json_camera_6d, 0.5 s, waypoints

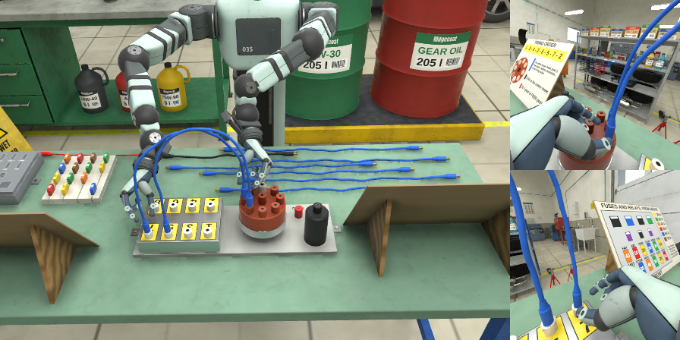R -270 109 1092, 41 89 -18, -83 28 -48, 15, tips 14 20 104, 13 59 105, 6 36 60, -8 35 53. L -18 31 1100, -41 88 -24, -85 -27 44, 15, tips 13 -21 104, 13 -59 106, 5 -37 59, -9 -35 52. Base. Camera 856, -2 -78 -63
{"right": {"position": [-0.270, 0.109, 1.092], "rotation": [0.377, -0.345, -0.860, -0.831, 0.285, -0.478], "gripper": 0.015, "thumb": [0.014, 0.020, 0.104], "index": [0.013, 0.059, 0.105], "middle": [0.006, 0.036, 0.060], "ring": [-0.008, 0.035, 0.053]}, "left": {"position": [-0.018, 0.031, 1.100], "rotation": [-0.324, -0.382, -0.866, -0.855, -0.275, 0.441], "gripper": 0.015, "thumb": [0.013, -0.021, 0.104], "index": [0.013, -0.059, 0.106], "middle": [0.005, -0.037, 0.059], "ring": [-0.009, -0.035, 0.052]}, "base": [0.000, 0.000, 0.000]}

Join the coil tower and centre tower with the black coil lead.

{"right": {"position": [-0.262, 0.055, 1.108], "rotation": [0.701, -0.275, -0.658, -0.558, 0.363, -0.747], "gripper": 0.015, "thumb": [0.013, 0.021, 0.104], "index": [0.013, 0.059, 0.105], "middle": [0.006, 0.036, 0.062], "ring": [-0.008, 0.034, 0.055]}, "left": {"position": [0.010, -0.012, 1.134], "rotation": [-0.604, -0.221, -0.766, -0.704, -0.303, 0.643], "gripper": 0.015, "thumb": [0.013, -0.021, 0.104], "index": [0.013, -0.058, 0.106], "middle": [0.005, -0.037, 0.062], "ring": [-0.009, -0.034, 0.055]}, "base": [0.000, 0.000, 0.000]}
